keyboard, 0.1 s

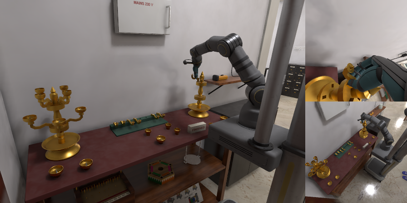R 317 237 1270, 13 99 0, 27 -4 96, 4, tips 13 31 104, 20 48 105, 6 48 105. Base. Camera 523, 0 32 95, 100 -1 0

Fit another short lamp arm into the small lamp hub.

> x4
